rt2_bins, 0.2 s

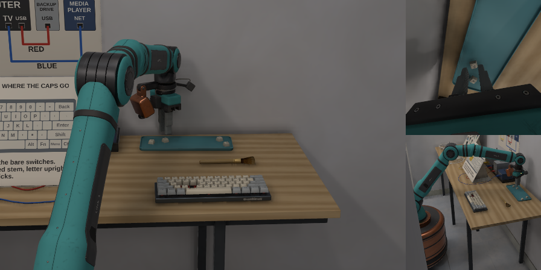R 844 481 807, 0 0 -100, -20 -98 0, 22. Base. Camera -563 -982 1486, 69 64 -33, 68 -73 1

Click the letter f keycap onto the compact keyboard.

0 128 128 124 128 128 128 204 128 128 128
